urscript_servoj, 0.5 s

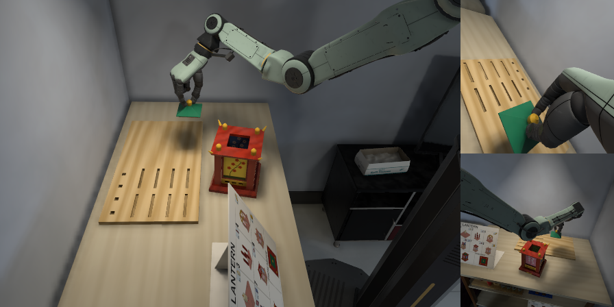R joints 20 41 61 37 -91 -74, 733 -101 243, 3 1 -100, 54 84 3, 6, tips 19 37 149, 21 71 150, 8 54 76, -13 51 68. Torso joints 788. Base. Camera 228 728 846, 28 -70 -66, -91 -40 3
servoj([0.3511, 0.7104, 1.0563, 0.6497, -1.5805, -1.2883])
rq_move(242)
set_thumb([0.019, 0.037, 0.149])
set_index([0.021, 0.071, 0.150])
set_middle([0.008, 0.054, 0.076])
set_ring([-0.013, 0.051, 0.068])
set_torso([0.788])
set_base([0.000, 0.000, 0.0000])

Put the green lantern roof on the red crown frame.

servoj([0.3694, 0.4715, 1.5339, 0.6625, -1.7591, -1.1166])
rq_move(255)
set_thumb([0.021, 0.050, 0.146])
set_index([0.023, 0.060, 0.147])
set_ring([-0.013, 0.050, 0.068])
set_base([0.000, 0.000, 0.0001])
